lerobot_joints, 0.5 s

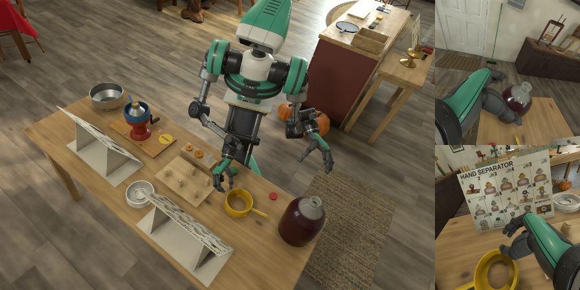R joints 34 9 -47 92 -16 -68 115, 600 25 143, 53 52 -67, 70 -72 0, 25, tips 15 27 124, 24 67 125, 6 67 125, -10 40 66, -21 39 60. L joints 19 13 8 135 -14 -94 85, 499 355 339, 79 -14 -59, -17 -99 1, 96, tips 15 12 123, 21 -106 124, 4 -106 125, -13 -107 122, -28 -104 102. Torso joints 300. Base. Camera 1278 75 1182, -66 -12 -74, -27 96 9
{"right_j1.pos": 34.3, "right_j2.pos": 9.0, "right_j3.pos": -47.3, "right_j4.pos": 91.8, "right_j5.pos": -15.8, "right_j6.pos": -68.0, "right_j7.pos": 114.8, "right_grip.pos": 26, "right_thumb_x.pos": 15.1, "right_thumb_y.pos": 26.5, "right_thumb_z.pos": 124.4, "right_index_x.pos": 23.7, "right_index_y.pos": 66.5, "right_index_z.pos": 125.1, "right_middle_x.pos": 6.3, "right_middle_y.pos": 66.9, "right_middle_z.pos": 125.3, "right_ring_x.pos": -9.8, "right_ring_y.pos": 40.1, "right_ring_z.pos": 65.9, "right_little_x.pos": -21.2, "right_little_y.pos": 39.1, "right_little_z.pos": 59.7, "left_j1.pos": 18.5, "left_j2.pos": 13.2, "left_j3.pos": 8.2, "left_j4.pos": 135.1, "left_j5.pos": -13.6, "left_j6.pos": -94.5, "left_j7.pos": 85.3, "left_grip.pos": 100, "left_thumb_x.pos": 15.1, "left_thumb_y.pos": 12.0, "left_thumb_z.pos": 123.1, "left_index_x.pos": 21.1, "left_index_y.pos": -105.7, "left_index_z.pos": 124.2, "left_middle_x.pos": 4.0, "left_middle_y.pos": -106.2, "left_middle_z.pos": 125.3, "left_ring_x.pos": -12.5, "left_ring_y.pos": -106.9, "left_ring_z.pos": 121.5, "left_little_x.pos": -28.1, "left_little_y.pos": -104.4, "left_little_z.pos": 102.2, "t1.pos": 300.4, "forward.pos": 0.0, "left.pos": 0.0, "turn_left.pos": 0.0}

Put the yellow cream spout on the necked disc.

{"right_j1.pos": 34.2, "right_j2.pos": 9.3, "right_j3.pos": -47.2, "right_j4.pos": 92.2, "right_j5.pos": -15.7, "right_j6.pos": -68.0, "right_j7.pos": 114.7, "right_grip.pos": 26, "right_thumb_x.pos": 15.0, "right_thumb_y.pos": 26.6, "right_thumb_z.pos": 124.4, "right_index_x.pos": 23.6, "right_index_y.pos": 65.9, "right_index_z.pos": 125.4, "right_middle_x.pos": 6.3, "right_middle_y.pos": 66.3, "right_middle_z.pos": 125.2, "right_ring_x.pos": -9.9, "right_ring_y.pos": 40.1, "right_ring_z.pos": 65.0, "right_little_x.pos": -21.6, "right_little_y.pos": 39.7, "right_little_z.pos": 59.1, "left_j1.pos": 18.6, "left_j2.pos": 13.2, "left_j3.pos": 7.8, "left_j4.pos": 135.4, "left_j5.pos": -14.0, "left_j6.pos": -94.7, "left_j7.pos": 85.5, "left_grip.pos": 100, "left_thumb_x.pos": 15.0, "left_thumb_y.pos": 11.9, "left_thumb_z.pos": 123.1, "left_index_x.pos": 21.1, "left_index_y.pos": -105.6, "left_index_z.pos": 124.2, "left_middle_x.pos": 4.0, "left_middle_y.pos": -106.2, "left_middle_z.pos": 125.3, "left_ring_x.pos": -12.6, "left_ring_y.pos": -106.9, "left_ring_z.pos": 121.5, "left_little_x.pos": -28.1, "left_little_y.pos": -104.4, "left_little_z.pos": 102.2, "t1.pos": 300.4, "forward.pos": 19.7, "left.pos": 29.8, "turn_left.pos": -1.1}
